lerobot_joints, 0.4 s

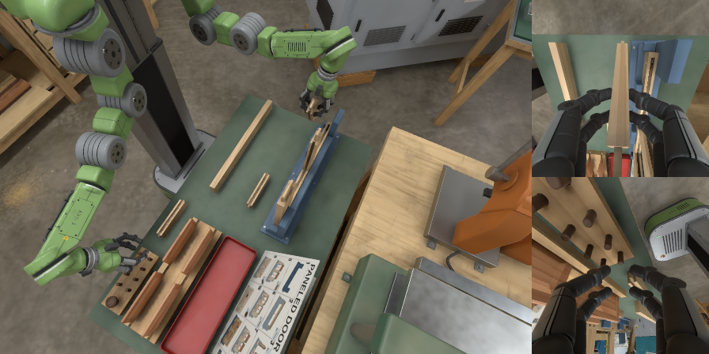R joints 72 0 71 23 139 152 -103, 285 -544 75, 22 44 -87, -89 46 0, 26, tips 19 -21 147, 18 21 146, -18 21 147, -18 -21 147. L joints -5 18 71 25 111 164 -68, 574 133 213, -8 -8 -99, 100 -1 -8, 15, tips 18 15 145, 18 -16 145, -18 -15 145, -18 15 145. Torso joints 672. Base. Camera 712 -497 972, -19 38 -91, 88 47 1
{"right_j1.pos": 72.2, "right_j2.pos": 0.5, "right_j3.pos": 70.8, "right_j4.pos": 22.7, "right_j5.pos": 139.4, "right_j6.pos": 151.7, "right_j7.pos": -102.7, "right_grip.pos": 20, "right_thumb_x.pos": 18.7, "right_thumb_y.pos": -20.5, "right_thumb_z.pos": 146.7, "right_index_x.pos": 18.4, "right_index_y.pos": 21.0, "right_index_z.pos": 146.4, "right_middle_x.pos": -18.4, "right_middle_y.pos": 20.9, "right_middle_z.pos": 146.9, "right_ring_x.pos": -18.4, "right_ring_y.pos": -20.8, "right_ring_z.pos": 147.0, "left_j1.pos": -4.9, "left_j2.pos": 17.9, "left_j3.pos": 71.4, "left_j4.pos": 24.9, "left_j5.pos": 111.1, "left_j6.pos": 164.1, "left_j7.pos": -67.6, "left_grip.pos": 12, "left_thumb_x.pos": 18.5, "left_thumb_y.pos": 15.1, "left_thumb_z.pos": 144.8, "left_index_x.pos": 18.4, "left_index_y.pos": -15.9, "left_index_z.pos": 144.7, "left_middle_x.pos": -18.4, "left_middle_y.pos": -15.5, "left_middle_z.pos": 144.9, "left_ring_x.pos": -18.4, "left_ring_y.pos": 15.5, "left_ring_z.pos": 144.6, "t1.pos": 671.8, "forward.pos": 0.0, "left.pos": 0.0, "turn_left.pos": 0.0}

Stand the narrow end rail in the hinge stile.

{"right_j1.pos": 72.2, "right_j2.pos": 0.5, "right_j3.pos": 70.7, "right_j4.pos": 22.7, "right_j5.pos": 139.4, "right_j6.pos": 151.7, "right_j7.pos": -102.7, "right_grip.pos": 20, "right_thumb_x.pos": 18.7, "right_thumb_y.pos": -21.0, "right_thumb_z.pos": 147.3, "right_index_x.pos": 18.4, "right_index_y.pos": 21.3, "right_index_z.pos": 147.0, "right_middle_x.pos": -18.4, "right_middle_y.pos": 21.2, "right_middle_z.pos": 147.0, "right_ring_x.pos": -18.4, "right_ring_y.pos": -21.6, "right_ring_z.pos": 146.9, "left_j1.pos": 6.0, "left_j2.pos": 29.0, "left_j3.pos": 60.1, "left_j4.pos": 26.0, "left_j5.pos": 129.0, "left_j6.pos": 165.2, "left_j7.pos": -71.4, "left_grip.pos": 0, "left_thumb_x.pos": 18.4, "left_thumb_y.pos": -15.8, "left_thumb_z.pos": 126.8, "left_index_x.pos": 18.4, "left_index_y.pos": 25.9, "left_index_z.pos": 115.9, "left_middle_x.pos": -18.4, "left_middle_y.pos": 27.6, "left_middle_z.pos": 115.9, "left_ring_x.pos": -18.4, "left_ring_y.pos": -26.5, "left_ring_z.pos": 116.6, "t1.pos": 671.8, "forward.pos": -0.2, "left.pos": -0.1, "turn_left.pos": 0.0}
